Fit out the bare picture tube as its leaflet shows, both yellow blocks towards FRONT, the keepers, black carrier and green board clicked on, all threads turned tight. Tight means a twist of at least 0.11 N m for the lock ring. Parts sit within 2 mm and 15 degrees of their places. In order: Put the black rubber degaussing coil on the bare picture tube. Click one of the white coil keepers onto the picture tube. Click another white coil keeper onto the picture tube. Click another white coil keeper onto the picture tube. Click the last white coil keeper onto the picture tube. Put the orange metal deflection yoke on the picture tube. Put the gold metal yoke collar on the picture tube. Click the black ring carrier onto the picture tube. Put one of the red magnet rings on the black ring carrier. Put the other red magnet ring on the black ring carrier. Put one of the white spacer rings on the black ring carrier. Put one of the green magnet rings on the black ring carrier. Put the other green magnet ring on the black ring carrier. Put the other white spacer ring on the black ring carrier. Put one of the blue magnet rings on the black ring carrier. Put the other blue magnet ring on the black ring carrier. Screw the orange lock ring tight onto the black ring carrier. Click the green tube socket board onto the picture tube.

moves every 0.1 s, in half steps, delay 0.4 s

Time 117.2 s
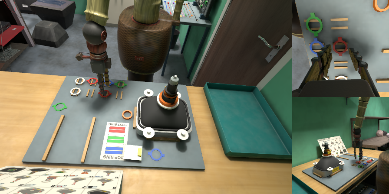C549 R466638388500600500499500400050e486479439

hold
R502496502
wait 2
R502498502
hold
R500500502
R500508502
R502520502
R502528502
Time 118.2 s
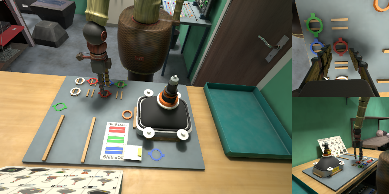C549 R466638388500600500499500400050e486479439

R500530502
R500522502
R500514502
hold
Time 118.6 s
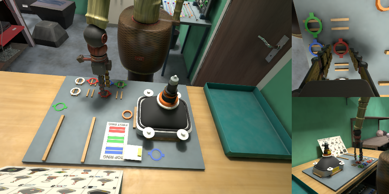C549 R466642389501600500499500400050e486482437

hold
hold
R500498502500500500484
hold
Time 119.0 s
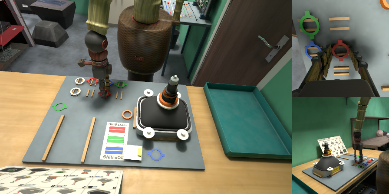C549 R466646388500600500499500400050e485484435

hold
hold
hold
hold
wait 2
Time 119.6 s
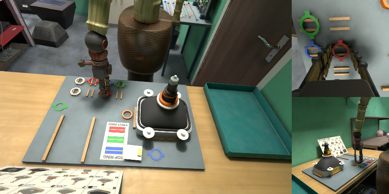C549 R466646388500600500499500400045e485484435

hold
hold
R502486502
R504470500
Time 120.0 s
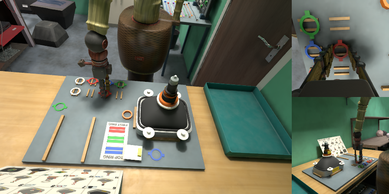C549 R466646388500600500499500400042e485484435

R514450493500498500500
R525436489500496500500
R539424482
R551416479500498500500
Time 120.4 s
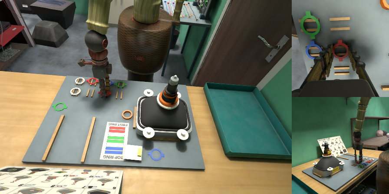C549 R466644388500600500499500400042e485483436

R559412475500498500500
R560412472500496500500
R560416472
R562416470502498498500
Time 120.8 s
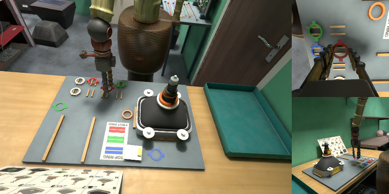C549 R474629385500600500501500400042e493473442

R564418470502498498500
R566418468500498498500
R566420470500496498500
R566420468
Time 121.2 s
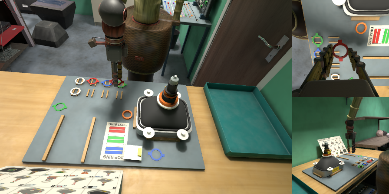C549 R487611379499600500503500400042e502464449

R568422466500498498500
R570426468500498498500
R570428468500496498500
R572428466
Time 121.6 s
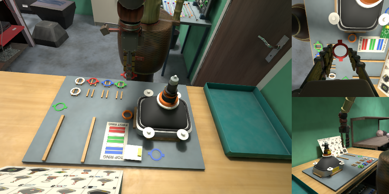C549 R501594372499600500505500400042e510459454

R574432464500498498500
R576438464500498500500
R572452468
R566466470500496498500
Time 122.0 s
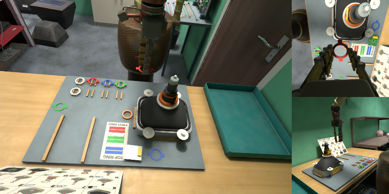C549 R517579365500600500507500400042e516456455

R555490477
R541510482
R523532491498498498500
R512544497
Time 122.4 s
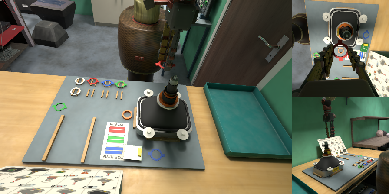C549 R533569357499600500509501400042e521457453

R502540502
R498528502
R496514502
hold
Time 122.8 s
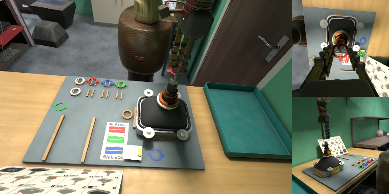C549 R540575354500600500510500401042e524460448

hold
hold
hold
hold
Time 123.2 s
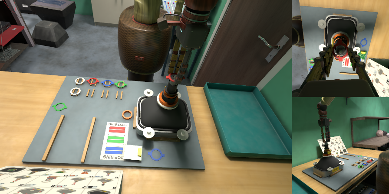C549 R539580354500600500510500401042e524461447

hold
R496496504
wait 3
R498508502
R500518502
R500522502
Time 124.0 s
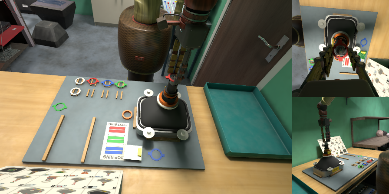C549 R539579354500600500510500401042e524461447

R498516502
R498514502
R498512502
hold
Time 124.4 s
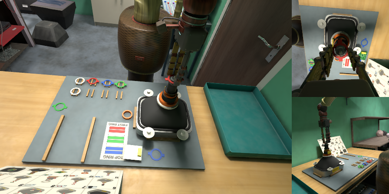C549 R539583354500600500510500401042e525462445

hold
hold
R496508504
R496522504
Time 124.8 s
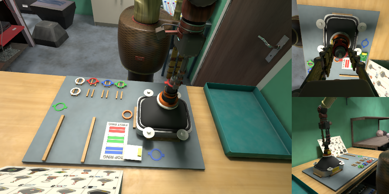C549 R539586354500600500510500401042e525463444

R498530504
R498530502
R498522502
R498514502500498500510
R498502502500498500508
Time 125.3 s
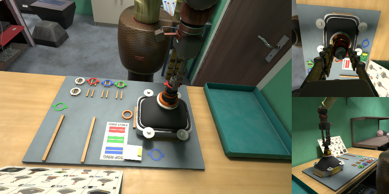C549 R539589354500600500510500401042e525465442

R498498504500500500500
hold
hold
hold
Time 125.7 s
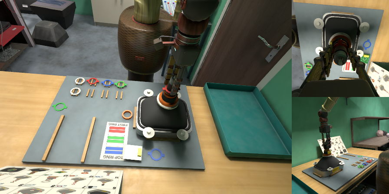C549 R539594354500600500511500401042e525466441

hold
hold
R498482502
R498466502
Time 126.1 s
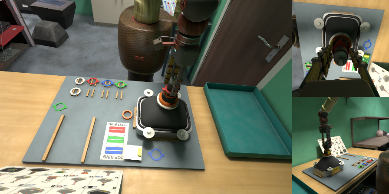C549 R539594354500600500511500401050e525467441

R498444502
R498430502
R494426502
R486432503500502500500
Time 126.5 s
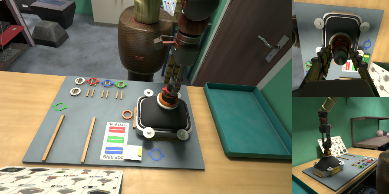C549 R539592354500600500511500401050e525465442

R466448504
R446466505500502500500
R425490512
R409504517500502500500
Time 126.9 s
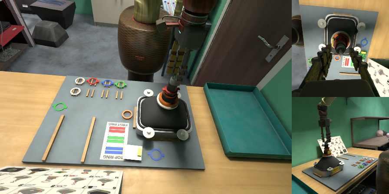C549 R538577354500600500510500401050e524460448

R399522524500504500500
R399532528
R404540534500502502500
R408544537500502502500
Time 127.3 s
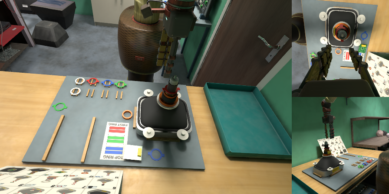C549 R524574356500600500509500400050e518458451

R410548539500504502500
R412550541
R417552547500502500500
R419554549500502500500
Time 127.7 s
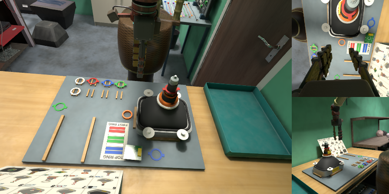C549 R503583362501600500507500400050e510459452

R421556553500502502500
R423558553500504502500
R427560556
R429560558500502502500
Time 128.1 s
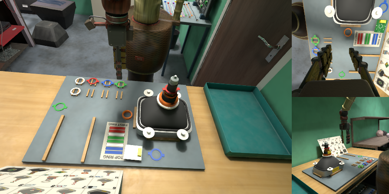C549 R485595371501600500505500400050e502461452

R433560562500502502500
R438560564
R440562566500502502500
R442562568500504502500
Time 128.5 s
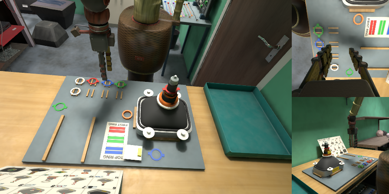C549 R469608382501600500503500400050e494464452

R448562567
R454560567500502502500
R461554560500502502500
R471546550500502502500
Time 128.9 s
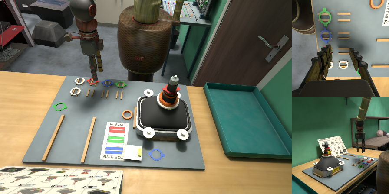C549 R455622396501600500501500400050e485469452

R482534533500502502500
R493522522
R499508510500502502500
R500500504
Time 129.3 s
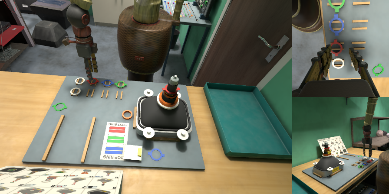C549 R446634408501600500500500400050e476474452

hold
hold
hold
hold
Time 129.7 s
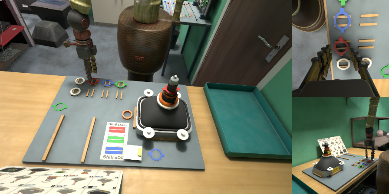C549 R445638411500600500499500400050e474476451

R504496500
R506496500
hold
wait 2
R500508500
